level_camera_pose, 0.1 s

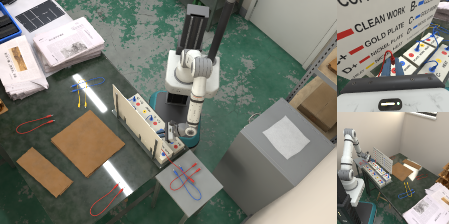R 102 1722 813, -87 49 0, -1 0 100, 11. Base. Camera 1888, 9 87 49, 99 -10 0
R526930453413549500499500600011 B500500500

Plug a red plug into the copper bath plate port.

R524937454413549500500500600000
